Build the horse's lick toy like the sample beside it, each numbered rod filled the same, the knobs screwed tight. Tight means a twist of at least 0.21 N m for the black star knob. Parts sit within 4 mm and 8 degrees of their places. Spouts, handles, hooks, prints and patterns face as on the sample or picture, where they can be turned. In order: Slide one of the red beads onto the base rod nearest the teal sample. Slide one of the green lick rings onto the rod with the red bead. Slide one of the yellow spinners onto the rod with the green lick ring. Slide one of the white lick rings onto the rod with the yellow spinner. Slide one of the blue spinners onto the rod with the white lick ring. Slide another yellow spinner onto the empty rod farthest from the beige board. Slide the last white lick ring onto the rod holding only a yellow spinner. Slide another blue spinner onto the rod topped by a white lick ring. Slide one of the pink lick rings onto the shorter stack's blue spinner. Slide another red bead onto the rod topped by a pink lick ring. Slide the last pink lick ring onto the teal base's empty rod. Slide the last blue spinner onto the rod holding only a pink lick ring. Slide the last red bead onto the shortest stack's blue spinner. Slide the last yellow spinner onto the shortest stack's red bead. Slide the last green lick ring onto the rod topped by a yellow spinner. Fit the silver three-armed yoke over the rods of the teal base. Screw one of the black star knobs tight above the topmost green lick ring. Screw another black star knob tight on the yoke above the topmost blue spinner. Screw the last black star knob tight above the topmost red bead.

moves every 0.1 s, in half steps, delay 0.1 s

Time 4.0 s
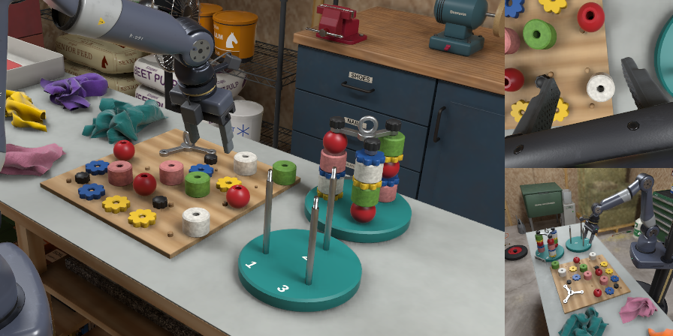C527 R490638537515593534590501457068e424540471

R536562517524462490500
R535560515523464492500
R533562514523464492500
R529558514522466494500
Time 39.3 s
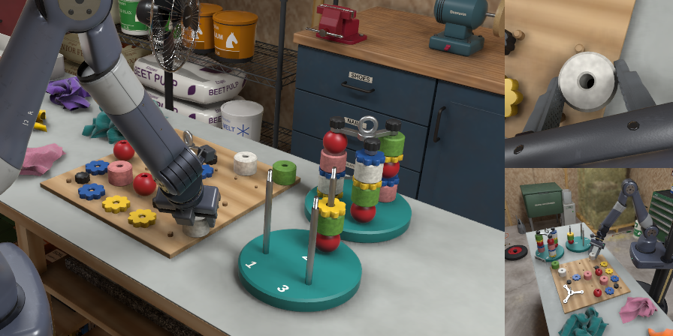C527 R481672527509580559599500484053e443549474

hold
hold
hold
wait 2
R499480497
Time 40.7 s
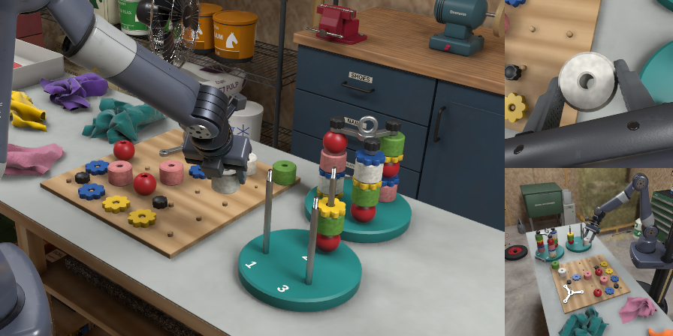C527 R498643522515580558597500475053e429540464

R583428474500514500500
R583432474500514500500
R587436474501514498500
R594444472501514498500
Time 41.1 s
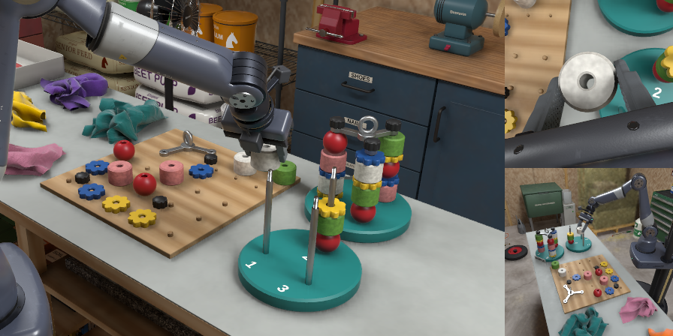C527 R517628517520580556594500466053e432541462

R595458471500514500500
R595476471500514500500
R585494473501514498500
R563502479501510498500
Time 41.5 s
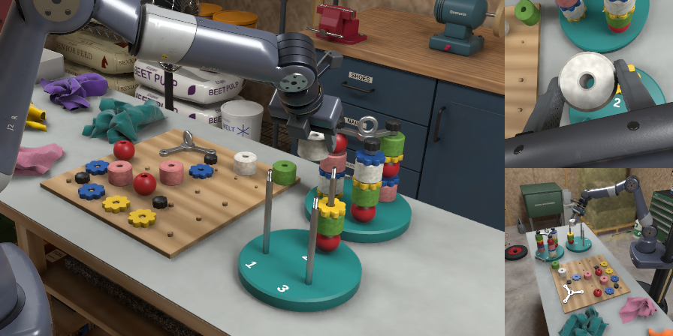C527 R538621511526580554590500456053e442546461

R538504488501506498500
R516502494
hold
hold
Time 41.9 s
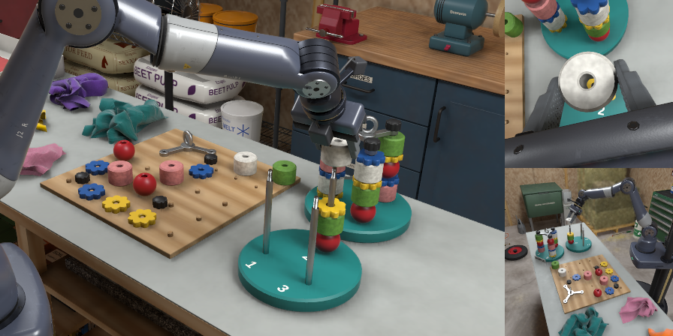C527 R545622509529580553588500453053e449550461

hold
hold
hold
R496496500
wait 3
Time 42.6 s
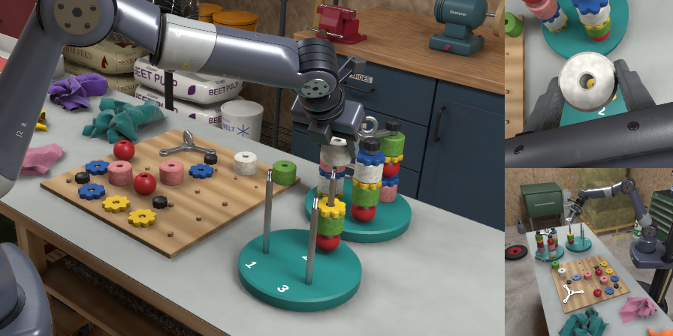C527 R545621509529580553588500453053e448550461

R499510497
R499522497
R498532499
R498534499
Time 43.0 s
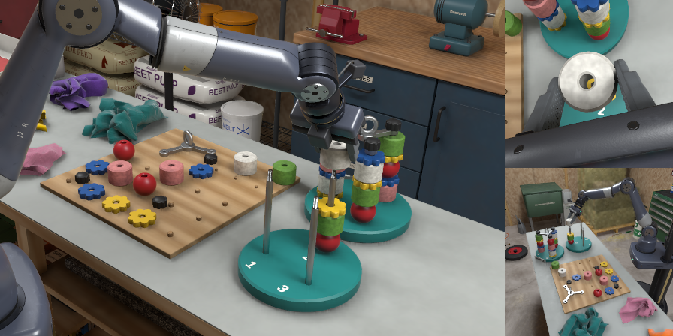C527 R545624509528580553588500453053e449550461

R496538498
R497544497
R499554497
R498560499
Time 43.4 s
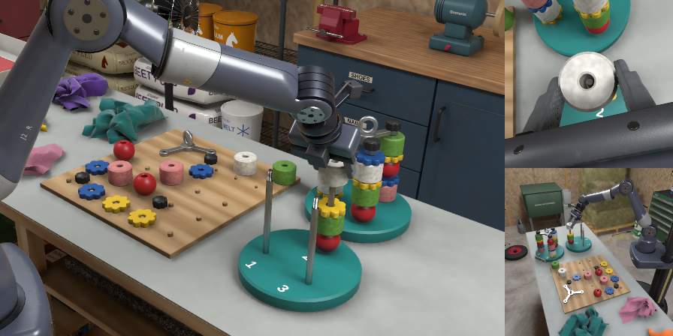C527 R545633509529580553588500453053e452552462

R498548499
R498528499500502500517
R498512499
R498502499500500500500
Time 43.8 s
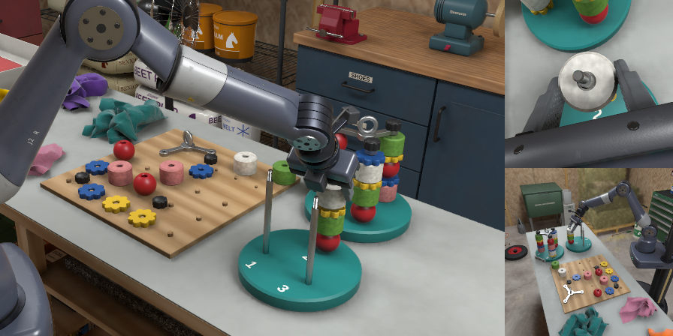C527 R545644509529580553588500452053e455555463

hold
hold
hold
hold
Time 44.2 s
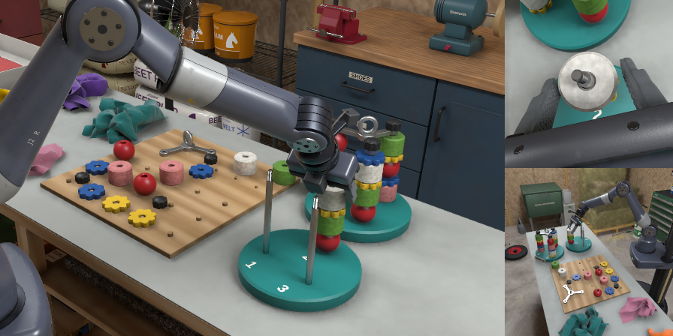C527 R545644509529580553588500452070e455555463

hold
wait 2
R492484488
R485466479
R472444469
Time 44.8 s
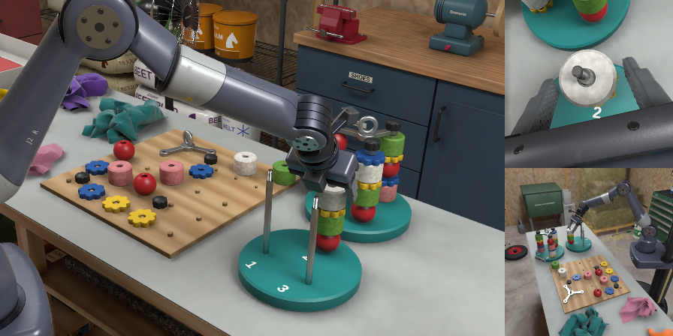C527 R544642507529580553588500452070e455554462

R459430468500502500500
R447438486500506500500
R438458513500508500500
R433484546500510500500
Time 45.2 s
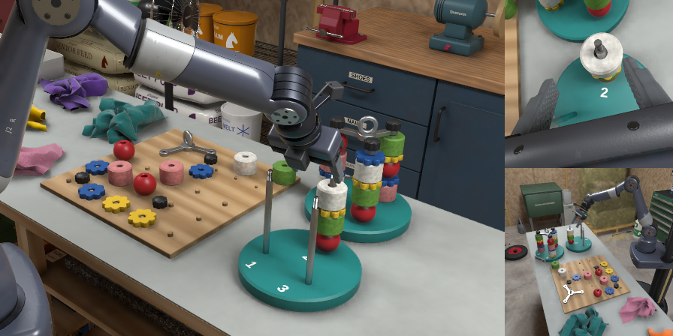C527 R535629503531580552586500449070e443546459

R432504569500510500500
R434518579500510500500
R436522579500512500500
R435522581500512500500
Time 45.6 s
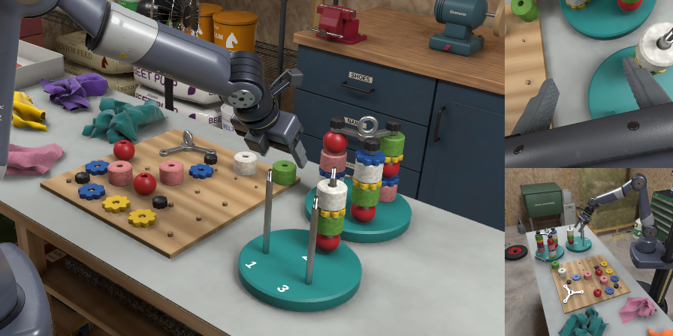C527 R520631518535580549582499443070e432541463

R435522581500512500500
R435524581499512502500
R437524582502512501500
R438522580502512501500
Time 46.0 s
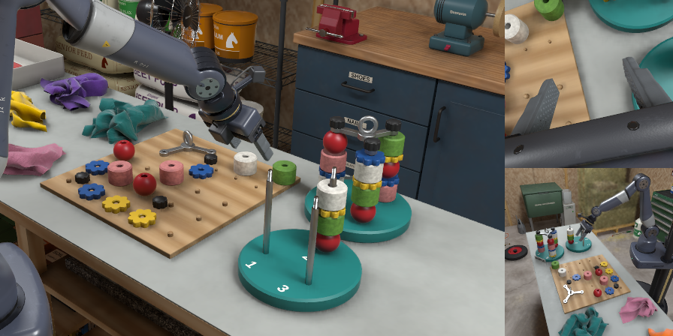C527 R506636536539580545576499435070e426540469

R436524579500512500500
R440526577500510500500
R443530574502510501500
R444534572502512501500
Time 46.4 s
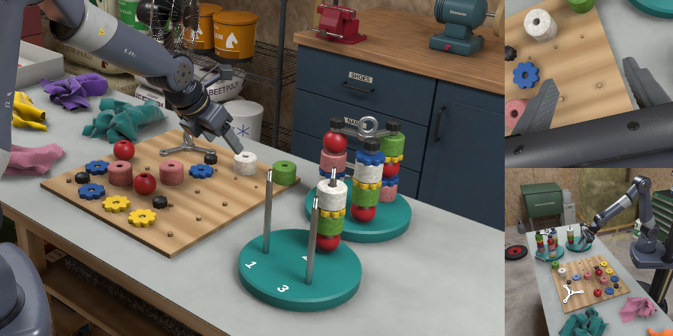C527 R493642553543580542571499429070e423541477

R444536572502512501500
R441542573502512501500
R444546572500510500500
R449546563500510500500
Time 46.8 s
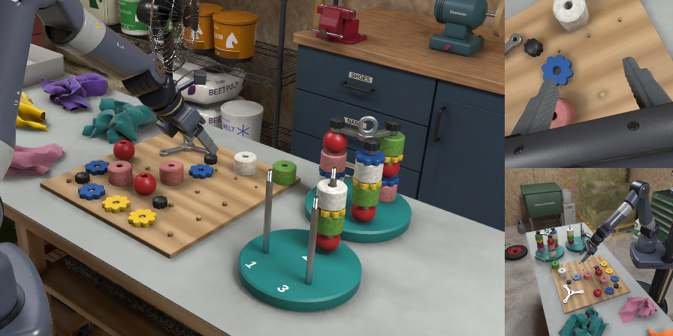C527 R480651570546580538565499424070e422546490

R455542555502510501500
R468530539
R479520524502504501500
R492508510
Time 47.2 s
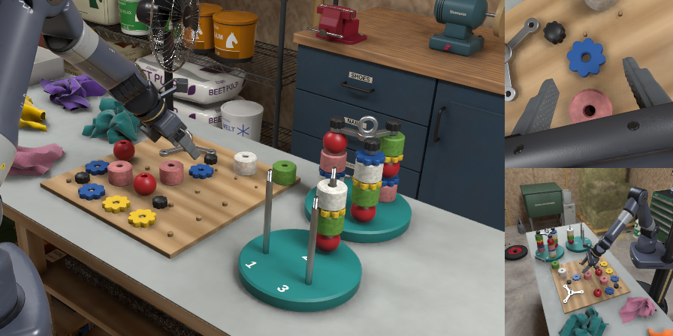C527 R471659581548580536560499420070e420552502

hold
hold
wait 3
R502498496
hold
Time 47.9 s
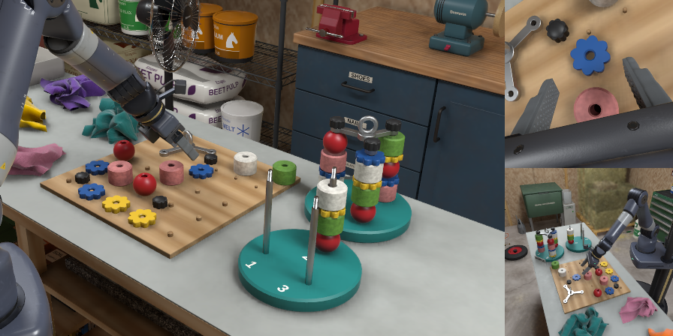C527 R470660581548580536560500420070e420553504

hold
hold
R506508502
R514520508
R524538515
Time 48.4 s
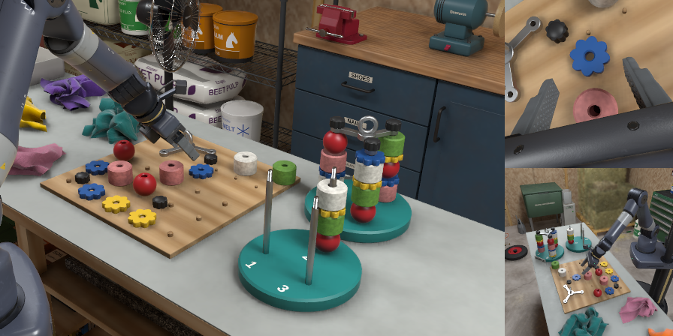C527 R471661582548580536560500420070e420554504

R531550520
R531550520
R528542516500500500500
R519528510
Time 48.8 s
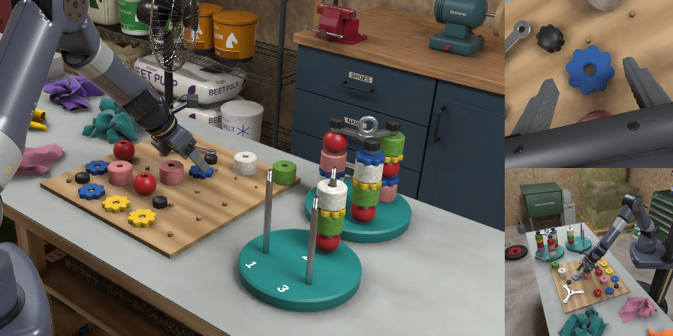C527 R477671586548580535560500420070e425562511

R510516507
R506506502
hold
hold
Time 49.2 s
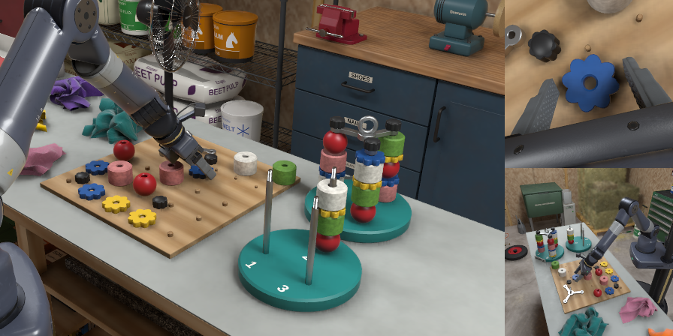C527 R480675588548580535560500420070e428566514

R499498497500500500460
R499498497500500500460
R499498497500500500460
R499498497500500500460
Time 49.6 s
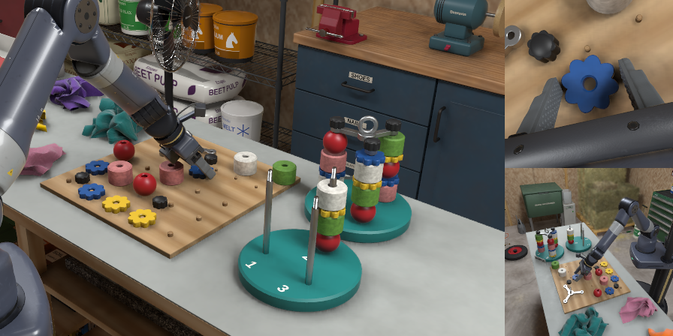C527 R480676588548580535560500420058e428566514

R499498497500500500490
R499498497500500500490
R499498497500500500490
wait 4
R499480497
R502458494
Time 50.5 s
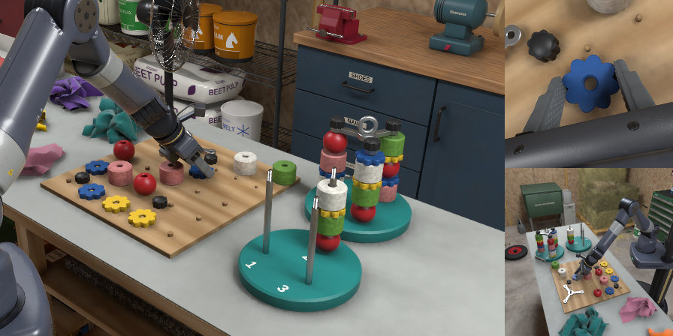C527 R480675588548580535560499420053e428566514

R511430485
R521416470
R535418452500498500500
R549432436
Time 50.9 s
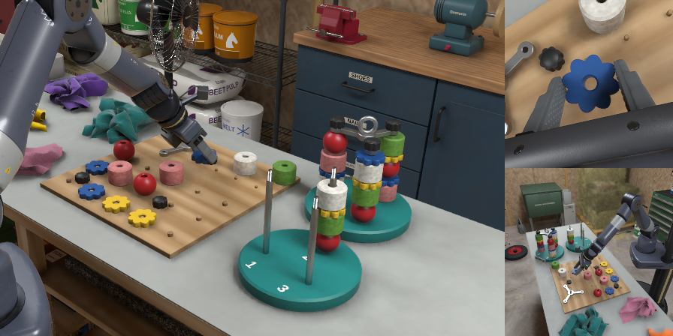C527 R482662585548580535560499420053e426558507

R557446426
R560450423
R559454423500498500500
R559454423
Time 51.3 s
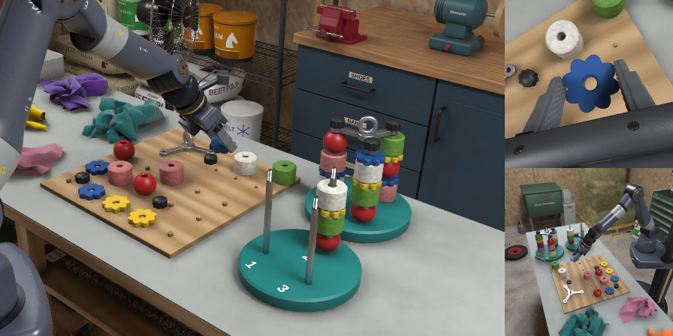C527 R495649570548580536560500420053e428550494

R560452423
R561452422
R559454423
R560454423500498500500
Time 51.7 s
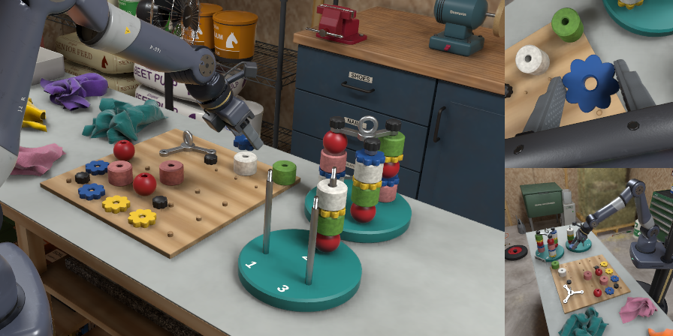C527 R508639554547580536561500421053e430545482

R560456423
R562458420
R562464420499498497500
R564468416
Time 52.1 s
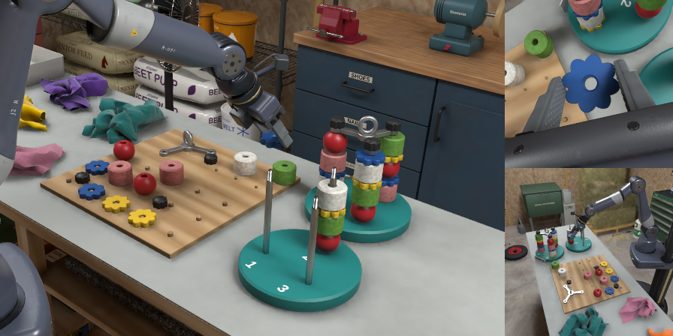C527 R522630537547580537562500421053e432543474

R563476418
R565482417500500500500
R561490422
R553496431500498500500
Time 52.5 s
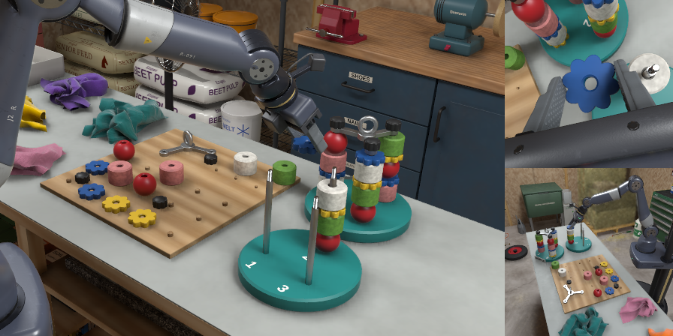C527 R536625520547580537563500422053e437544467

R539496449
R522498468
R508500486
hold
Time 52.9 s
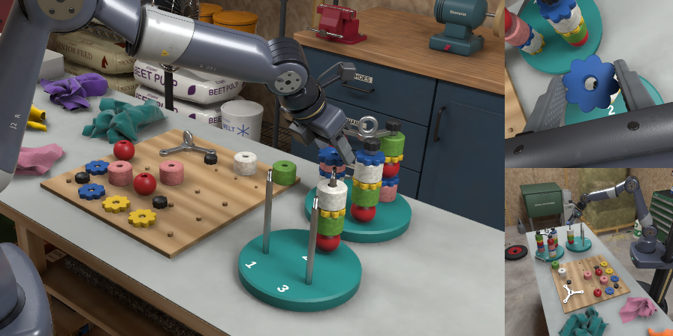C527 R545624508546580538563500423053e442546464

R498498499
R498498499
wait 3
R497500501
hold
hold
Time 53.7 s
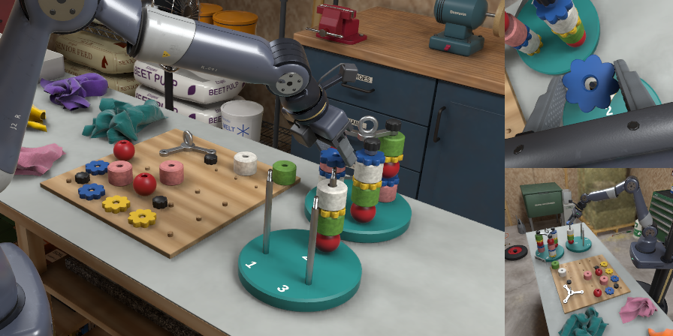C527 R546625508546580538563500423053e442546464

hold
R499508497
R496520498
R498528499
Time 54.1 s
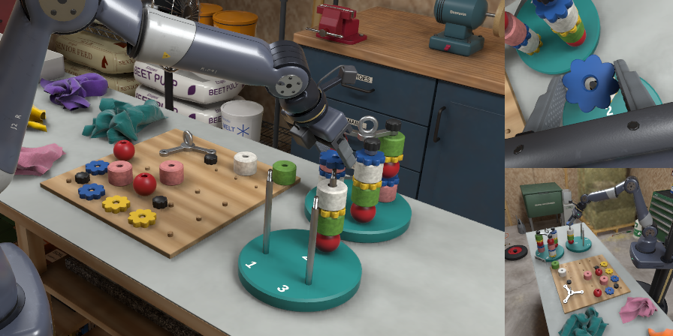C527 R545626508546580538563500423053e442546464

R498532499
R499532497
R499528497
R498526499
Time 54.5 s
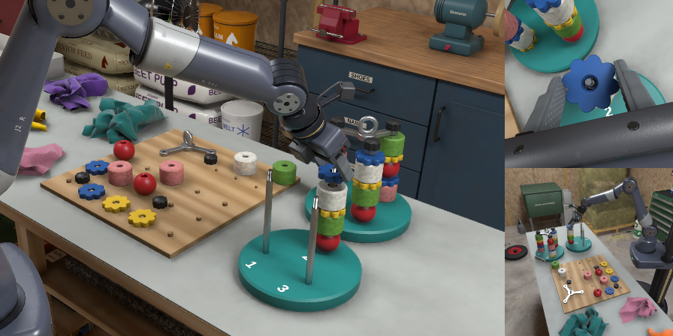C527 R545633508546580538563500423053e445548464

R498522499500500500518
R498510499
hold
hold
